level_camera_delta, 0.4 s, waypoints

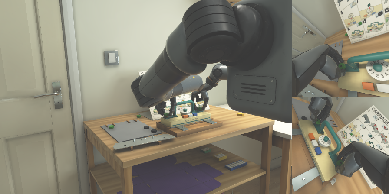R 270 279 1151, 2 100 0, -86 2 51, 21, tips 16 28 122, 25 65 124, 6 67 124, -13 40 60. L 89 275 1058, 0 100 1, 83 1 -55, 21, tips 16 -27 123, 25 -65 124, 6 -65 124, -13 -40 62. Base. Camera 356, -1 18 98, 100 4 0

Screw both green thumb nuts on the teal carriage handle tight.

R500499502499487501484t502514497i500492498m500493499r500501504 L500500501500488501481t503474491i499512496m500511495r500500501 B500500500
